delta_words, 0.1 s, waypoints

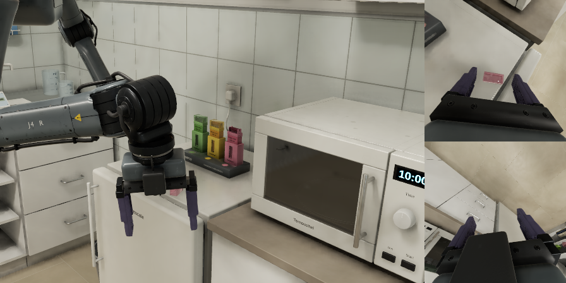R -76 362 663, 8 99 9, -99 9 -8, 94. L -111 558 1329, 64 73 -22, -33 0 -95, 78. Base. Camera 615, 1 31 95, 100 -2 0

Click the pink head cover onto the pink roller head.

R down 1 L right 10 down 20 tipaway 0 close 19 B500500500
